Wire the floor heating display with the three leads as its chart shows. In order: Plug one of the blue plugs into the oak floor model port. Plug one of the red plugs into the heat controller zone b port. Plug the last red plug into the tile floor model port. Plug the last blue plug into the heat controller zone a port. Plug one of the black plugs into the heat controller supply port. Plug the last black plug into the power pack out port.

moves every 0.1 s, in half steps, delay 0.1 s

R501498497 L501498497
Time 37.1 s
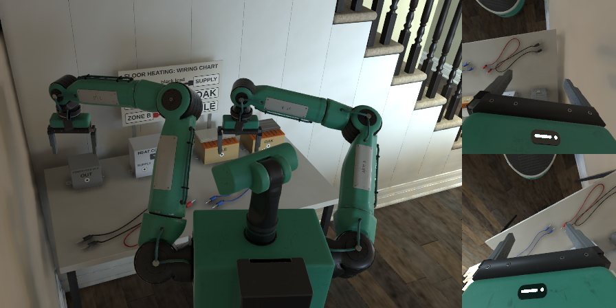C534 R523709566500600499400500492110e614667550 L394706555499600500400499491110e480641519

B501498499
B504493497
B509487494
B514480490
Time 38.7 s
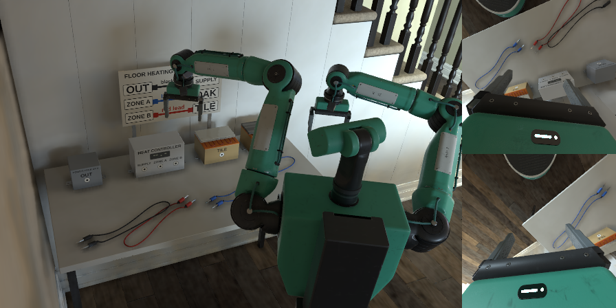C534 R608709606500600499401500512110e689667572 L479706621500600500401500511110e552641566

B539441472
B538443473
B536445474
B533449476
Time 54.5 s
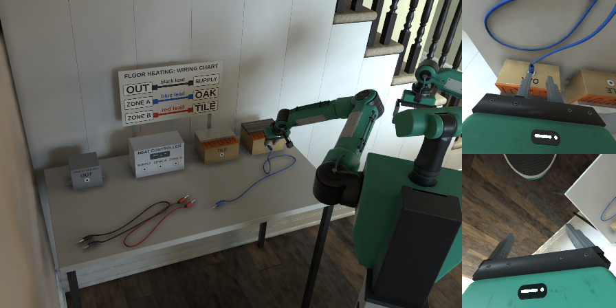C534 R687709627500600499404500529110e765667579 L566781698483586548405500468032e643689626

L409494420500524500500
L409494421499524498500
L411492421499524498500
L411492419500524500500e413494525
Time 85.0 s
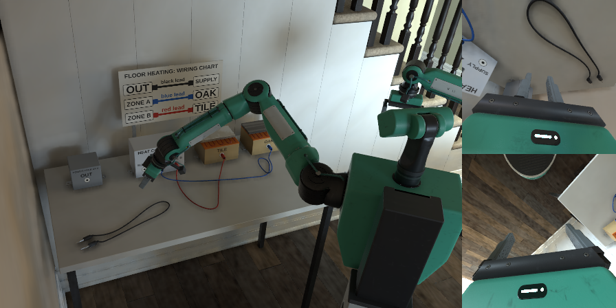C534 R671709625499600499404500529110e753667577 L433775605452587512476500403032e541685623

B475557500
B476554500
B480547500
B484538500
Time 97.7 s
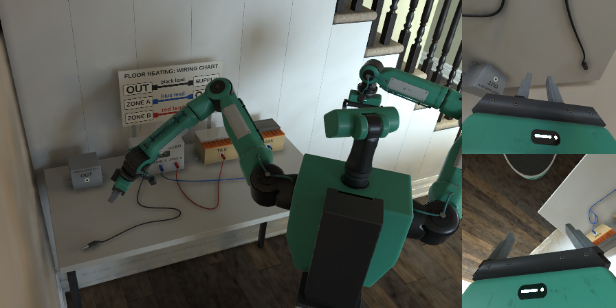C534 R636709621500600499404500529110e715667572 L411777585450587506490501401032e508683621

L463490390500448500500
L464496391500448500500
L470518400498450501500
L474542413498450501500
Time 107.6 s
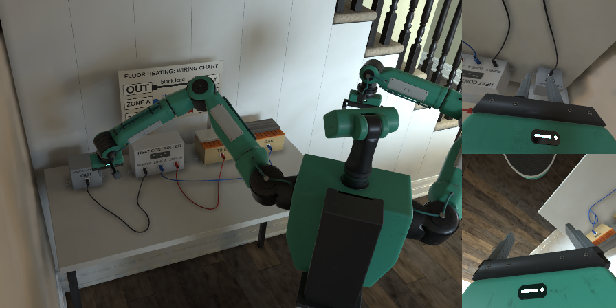C534 R636709621500600499404500529110e715667572 L402763604482588544408501461032e492677609

hold
hold
hold
hold
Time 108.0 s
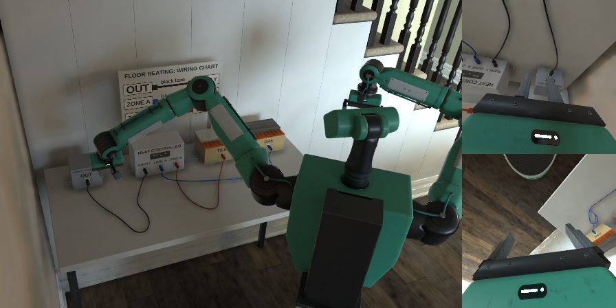C534 R636709621500600499404500529110e715667572 L403763604482588544408501461032e492677609

hold
hold
hold
hold
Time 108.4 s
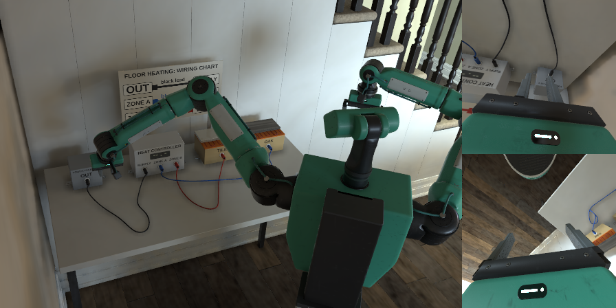C534 R636709621500600499404500529110e715667572 L403763604482588544408501461032e492677609

done
